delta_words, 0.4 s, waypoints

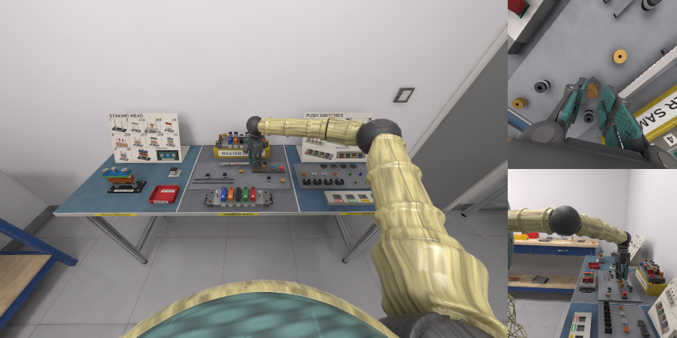R 7 615 738, 0 100 1, -50 -1 86, 30. Head -10 42. Camera 685, 0 67 74, 100 0 0

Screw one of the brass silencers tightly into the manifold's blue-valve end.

R right 1 down 26 away 1
